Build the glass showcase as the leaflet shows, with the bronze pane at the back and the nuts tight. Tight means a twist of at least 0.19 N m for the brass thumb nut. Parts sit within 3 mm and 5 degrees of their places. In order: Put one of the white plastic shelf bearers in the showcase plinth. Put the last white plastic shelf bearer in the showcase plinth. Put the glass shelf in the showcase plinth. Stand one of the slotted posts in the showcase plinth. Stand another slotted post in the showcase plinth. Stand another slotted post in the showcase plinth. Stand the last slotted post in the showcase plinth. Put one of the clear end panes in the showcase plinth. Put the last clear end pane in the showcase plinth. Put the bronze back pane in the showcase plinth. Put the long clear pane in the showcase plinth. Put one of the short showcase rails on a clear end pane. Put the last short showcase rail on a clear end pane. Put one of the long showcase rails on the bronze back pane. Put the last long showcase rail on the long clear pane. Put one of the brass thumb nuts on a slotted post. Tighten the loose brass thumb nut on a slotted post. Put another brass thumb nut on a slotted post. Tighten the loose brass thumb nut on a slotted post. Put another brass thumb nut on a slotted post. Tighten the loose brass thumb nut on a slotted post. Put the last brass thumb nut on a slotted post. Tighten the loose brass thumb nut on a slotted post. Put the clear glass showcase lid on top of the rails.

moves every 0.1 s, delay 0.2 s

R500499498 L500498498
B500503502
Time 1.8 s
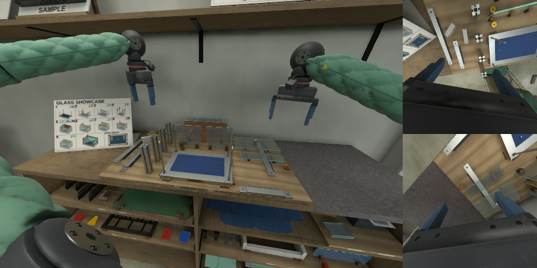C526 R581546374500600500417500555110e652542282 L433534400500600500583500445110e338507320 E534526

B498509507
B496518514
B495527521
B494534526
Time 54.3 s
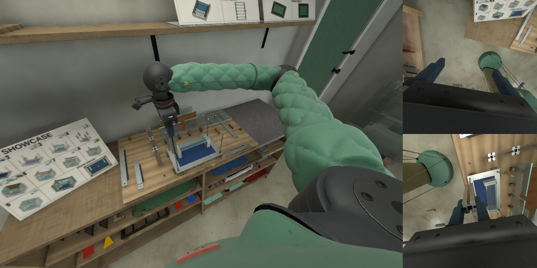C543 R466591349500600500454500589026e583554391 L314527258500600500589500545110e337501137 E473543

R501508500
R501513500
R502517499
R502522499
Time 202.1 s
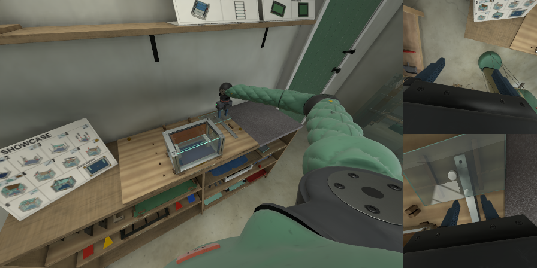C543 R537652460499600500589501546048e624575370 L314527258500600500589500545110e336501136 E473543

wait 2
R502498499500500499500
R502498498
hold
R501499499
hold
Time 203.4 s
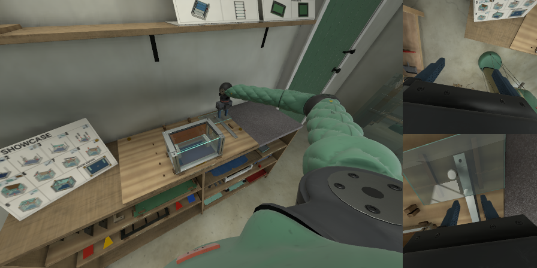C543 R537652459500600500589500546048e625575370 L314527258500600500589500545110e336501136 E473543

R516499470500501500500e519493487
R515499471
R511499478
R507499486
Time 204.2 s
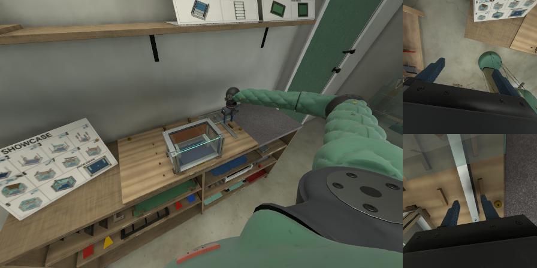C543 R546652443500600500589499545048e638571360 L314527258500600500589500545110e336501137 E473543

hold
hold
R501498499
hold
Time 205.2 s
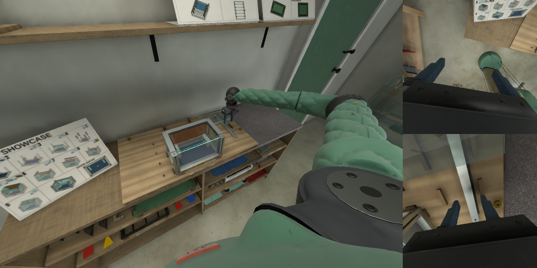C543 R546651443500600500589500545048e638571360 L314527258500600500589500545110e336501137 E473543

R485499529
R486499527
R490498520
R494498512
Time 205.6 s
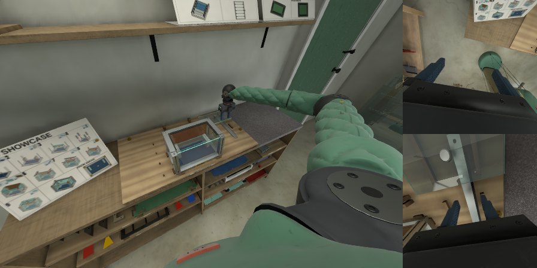C543 R540652454500600500589500545048e630573367 L314527258500600500589500545110e336501137 E473543

R498498505
hold
hold
R500499499
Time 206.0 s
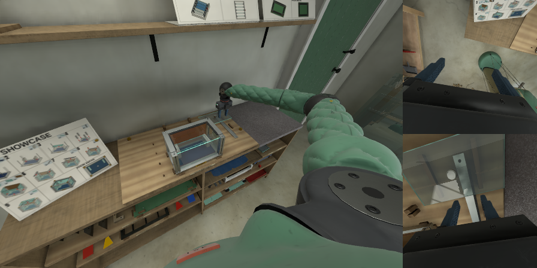C543 R537652460500600500589500545048e624575370 L314527258500600500589500545110e336501136 E473543

hold
hold
hold
R501499499
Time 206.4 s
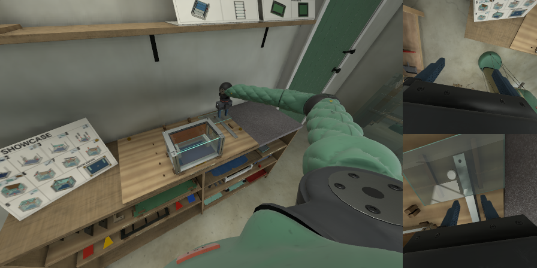C543 R537652460500600500589500545048e624575370 L314527258500600500589500545110e336501136 E473543

hold
hold
R502499495
R505499490
R511499481
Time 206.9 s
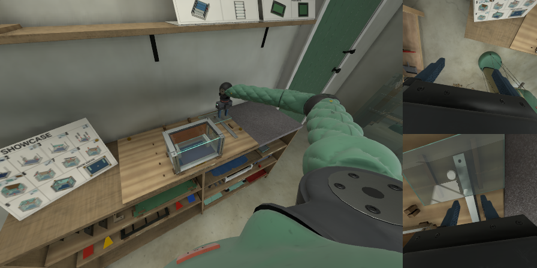C543 R537652460500600500589500545048e624575370 L314527258500600500589500545110e336501136 E473543

R515498473e518494488
R516498469e520492486
R515498470
R512499477
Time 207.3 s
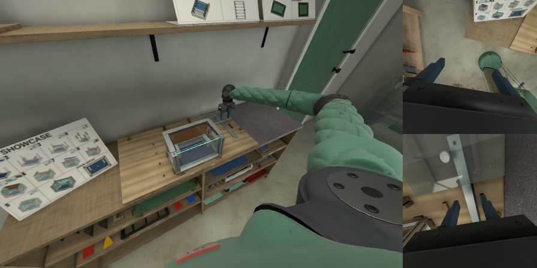C543 R542652451501600500589499545048e631573365 L314527258500600500589500545110e336501136 E473543

R507499486
R502499494
hold
R501499499
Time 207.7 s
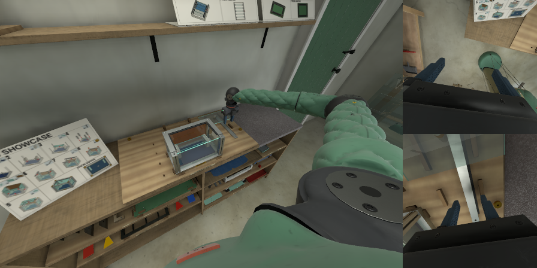C543 R546652443500600500589499545048e638571360 L314527258500600500589500545110e335501137 E473543

hold
hold
hold
hold
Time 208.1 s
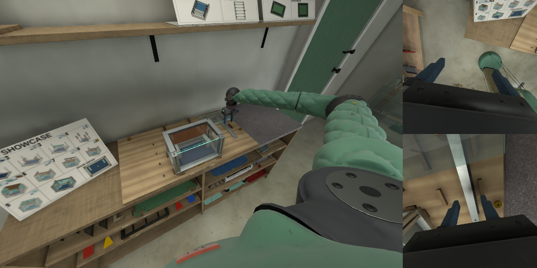C543 R546652442500600500589500545048e639571360 L314527258500600500589500545110e336501136 E473543

R501498499
hold
hold
hold
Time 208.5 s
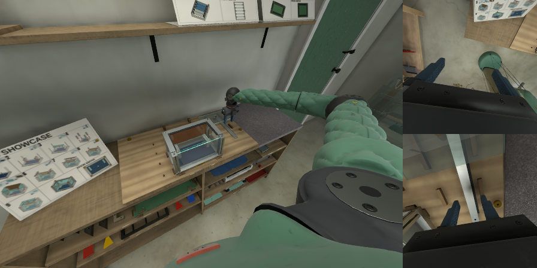C543 R546652442500600500589500545048e639571360 L314527258500600500589500545110e336501137 E473543

R498501506
R493505513
R487510523
R485515529
R488521523
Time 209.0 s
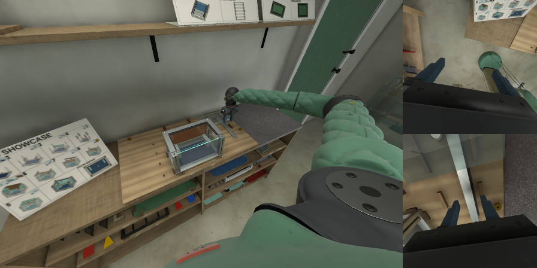C543 R545653446500600500589500545048e636572362 L314527258500600500589500545110e335501137 E473543

R494525512
R499521503
R500513499
R501506499
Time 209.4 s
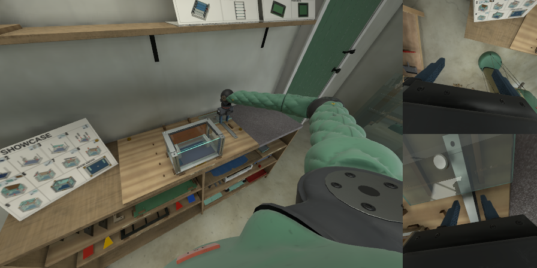C543 R540663455501600499589500545048e627578367 L314527258500600500589500545110e336501136 E473543

R501501499500500501500
hold
hold
hold
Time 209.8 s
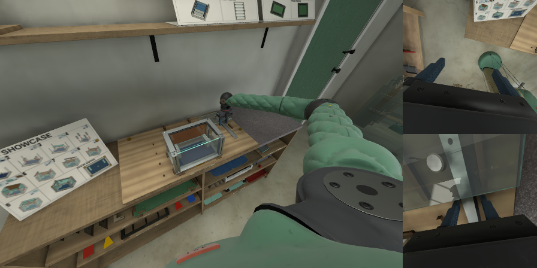C543 R540666455500600500589500545048e626579368 L314527258500600500589500545110e336501136 E473543

hold
R501498499500500500460
R501498500500500500460
R500499500501500500460
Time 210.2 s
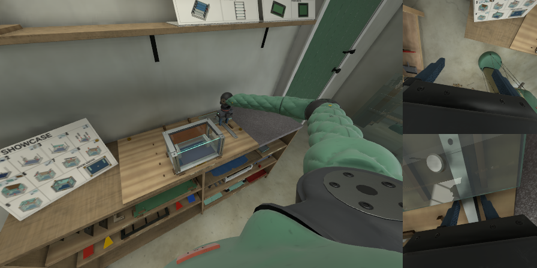C543 R540666455500600500589500545048e626579368 L314527258500600500589500545110e336501136 E473543

R500499499501500500464
R500499499500500500500
hold
hold
R501499499
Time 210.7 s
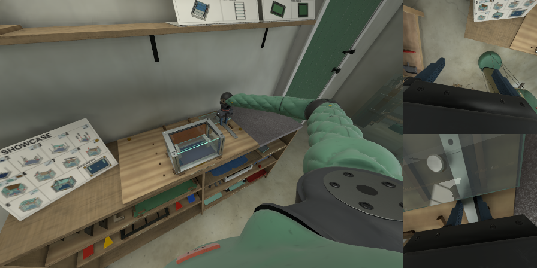C543 R540666455500600500589500545032e626579368 L314527258500600500589500545110e336501136 E473543

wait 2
R503499494
R506499489
R508499485
R509499483
R509499482
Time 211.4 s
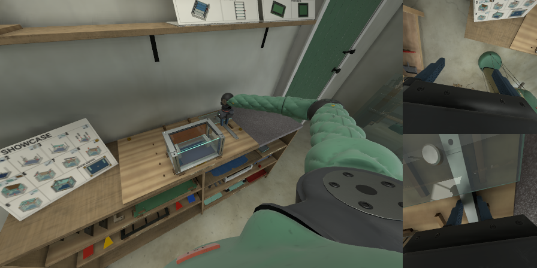C543 R541666452500600500589500545032e628579366 L314527258500600500589500545110e336501136 E473543

R509498482e509496494
R509498482e508495495
R509498483
R508498483
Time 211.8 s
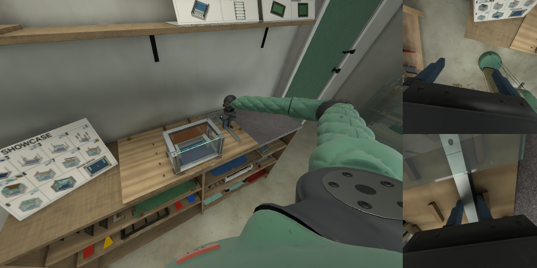C543 R545666445500600500589500545032e634576363 L314527258500600500589500545110e336501136 E473543

R509498482
R509498482
R509498483
R508498485
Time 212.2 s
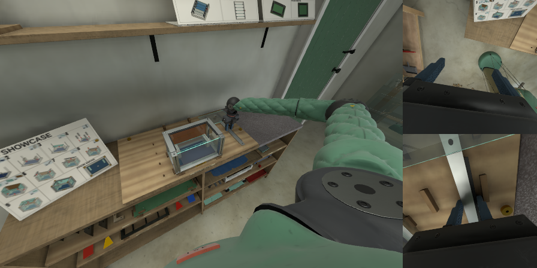C543 R548666437500600500589500545032e639574358 L314527258500600500589500545110e336501136 E473543

R507497488
R504491492
R501483497
R500468499
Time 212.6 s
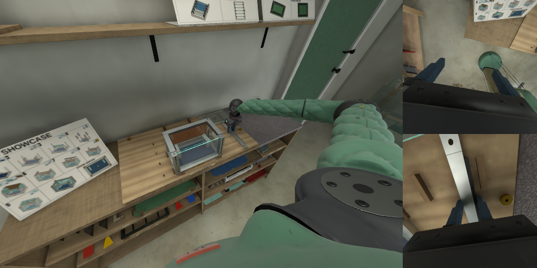C543 R551665432500600500589500545032e644572354 L314527258500600500589500545110e336501137 E473543

R500454499
R500445499
R498443496
R493446490500499500500e501487501
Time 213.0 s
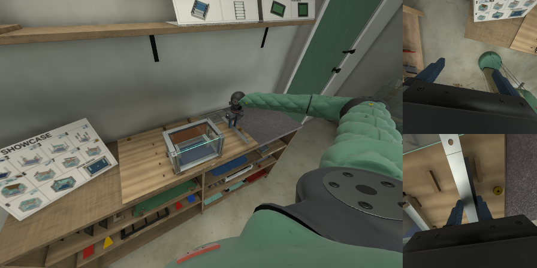C543 R551650431500600500589500545032e646569352 L314527258500600500589500545110e336501136 E473543

R486448484500496500500e499487503
R477456475499485500500
R470466467499473500500
R466478461500470500500
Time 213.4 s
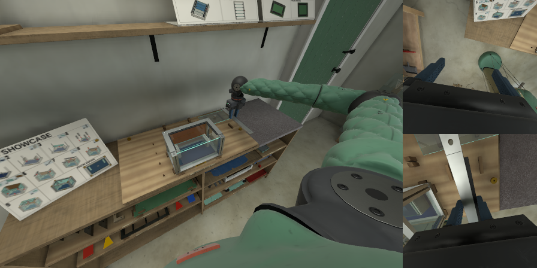C543 R547627427500600501587500550032e649562351 L313527258500600500589500545110e335501137 E473543

R463485458500471500500
R463488458499473500500
R463490458499473500500
R462491458500473500500
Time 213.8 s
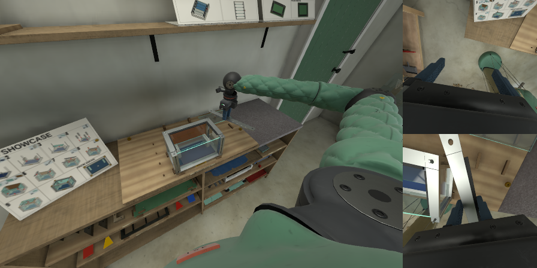C543 R532618410500600501557499582032e646561354 L314527258500600500589500545110e336501137 E473543

R462490458500473500500e477502521
R462489457499473500500
R463490457499473500500
R464490458500473500500
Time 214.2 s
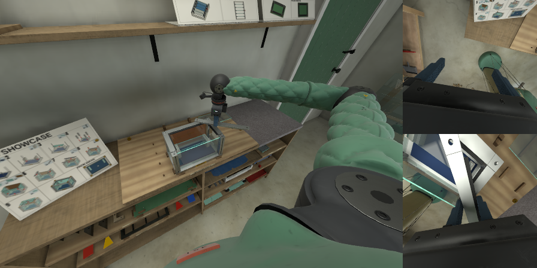C543 R515614391500600501519499598032e639563361 L314527258500600500589500545110e336501137 E473543

R464490458500473500500
R463491458499474500500
R466494461499475500500e458504525
R474509469499481500500
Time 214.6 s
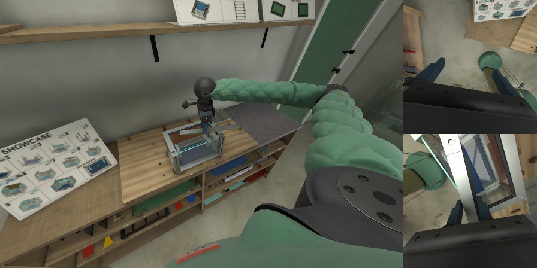C543 R499611373500600501478499598032e626565371 L314527258500600500589500545110e336501137 E473543

R485525481500488501500
R495527491
R501518497
R502508499500500500500
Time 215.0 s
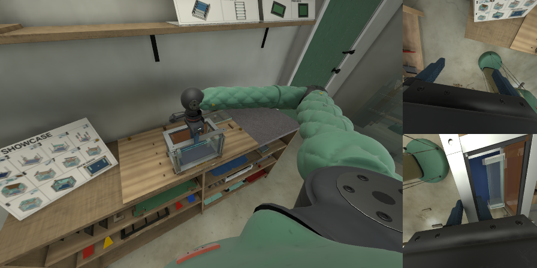C543 R489617362500600500454500589032e614569378 L314527258500600500589500545110e337501137 E473543

R502502500
hold
hold
hold
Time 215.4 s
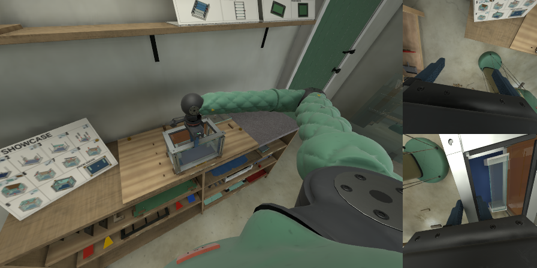C543 R488621362500600500454500589032e613572378 L314527258500600500589500545110e336501137 E473543

hold
R502499500
R503499500
hold
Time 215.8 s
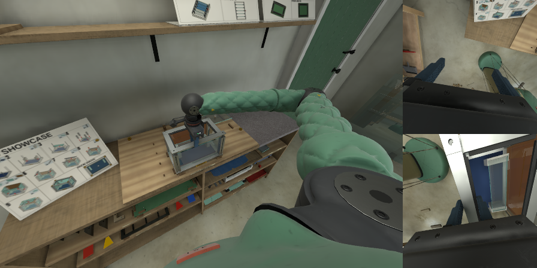C543 R488621362500600500454500589032e614572378 L314527258500600500589500545110e336501137 E473543

hold
R501499500
hold
hold
R501501499
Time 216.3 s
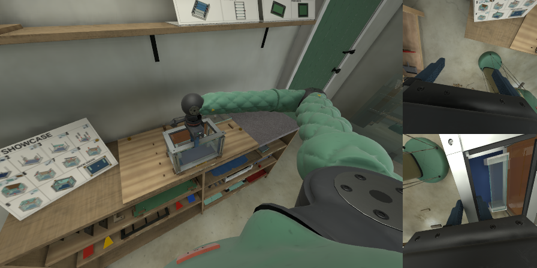C543 R489621362500600500454500589032e614572378 L314527258500600500589500545110e336501137 E473543

R500502499
R500501500
R501500500
hold
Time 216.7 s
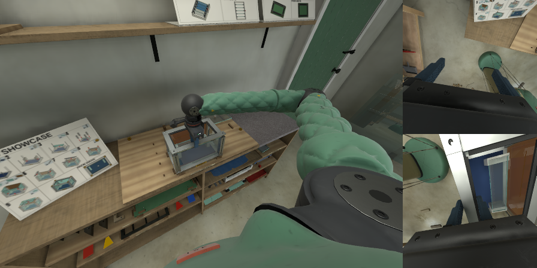C543 R488622362500600500454500589032e613572378 L314527258500600500589500545110e336501137 E473543

R502499498
R502499499
R502499500
R502499501
